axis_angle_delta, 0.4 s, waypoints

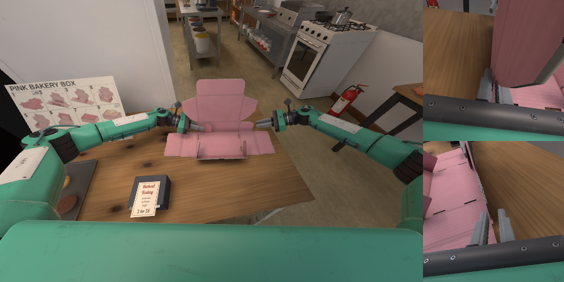R 664 -236 52, 14 89 -43, 99 -16 0, 16. L 644 60 44, 2 -94 -34, -100 -2 0, 7. Base. Camera 130 0 575, 62 1 -78, 2 -100 0

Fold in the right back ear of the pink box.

right position: 1.5 4.0 -0.4; rotation: -0.69 0.21 -0.69 3.0; gripper: 0.0
left position: 0.1 0.1 -0.1; rotation: 0.80 -0.57 0.18 0.4; gripper: 0.0
base: 0.0 0.0 0.0
